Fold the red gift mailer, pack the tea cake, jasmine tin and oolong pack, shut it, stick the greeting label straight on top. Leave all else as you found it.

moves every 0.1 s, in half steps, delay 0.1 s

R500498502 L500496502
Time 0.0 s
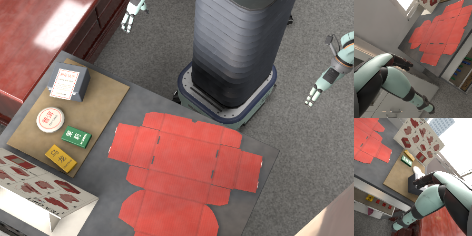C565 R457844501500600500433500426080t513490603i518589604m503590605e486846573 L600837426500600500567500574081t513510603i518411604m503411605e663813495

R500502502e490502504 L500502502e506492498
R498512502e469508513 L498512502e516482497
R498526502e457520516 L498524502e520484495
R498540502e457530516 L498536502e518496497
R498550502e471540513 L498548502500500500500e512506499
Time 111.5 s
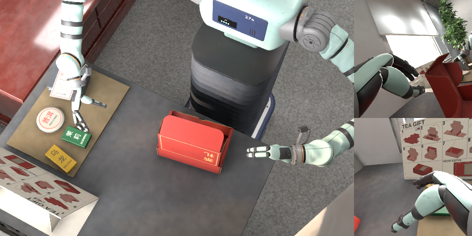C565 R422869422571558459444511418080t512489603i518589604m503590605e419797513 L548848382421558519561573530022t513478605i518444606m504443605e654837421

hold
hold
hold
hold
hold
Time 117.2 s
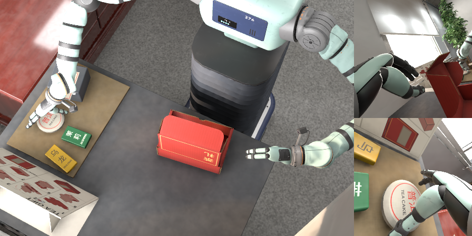C565 R376897432500600500407500462080t514476597i522618584m503603603e420810500 L547848380421558520561573530022t513478605i518444606m504443605e654838420

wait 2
Rt500504502
Rt499512506
Rt499522507
Rt498526506
Rt498537504
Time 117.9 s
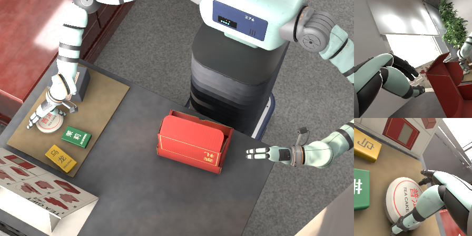C565 R376898433500600500407500462080t512489603i522618584m503603603e420811499 L547848380421558520561573530022t513478605i518444606m504443605e654838420

Rt502543499
Rt508538499m500495502
Rt507531497m501484506
Rt505519498m501478509
R502502502t501508499m502479509
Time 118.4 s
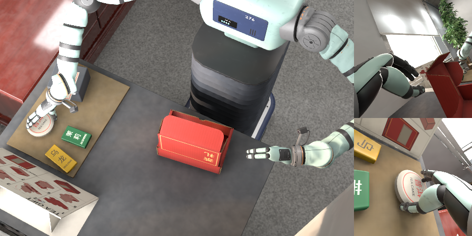C565 R376897432499600500407499462078t517524606i522618584m503613597e420811500 L547848380421558520561573530022t513478605i518444606m504443605e654838420

Rt499504500m502483507
Rt501503500m502487506
Rt502494500
Rt502486498
Rt499487498
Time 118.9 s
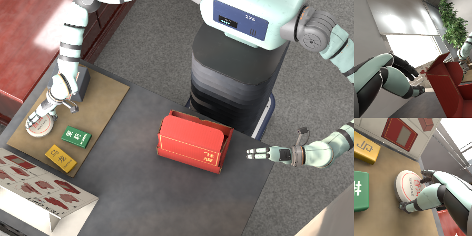C565 R376897432498600499407498462079t518522606i522618584m504609599e420811500 L547848380421558520561573530022t513478605i518444606m504443605e654838420

Rt494490499
Rt492496499
Rt493499500m501489505
hold
Rt498500500
